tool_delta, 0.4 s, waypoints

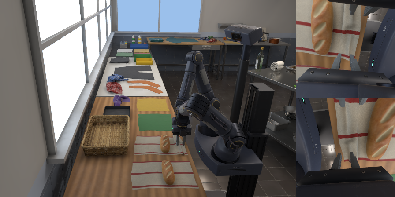R 233 862 1423, 1 100 0, -100 0 -7, 26. L 218 843 1289, 0 100 0, 100 0 8, 27. Base. Camera 905, 1 39 92, 100 -2 0

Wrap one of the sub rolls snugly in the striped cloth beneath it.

R492504502500500500500 L498524517500500500499
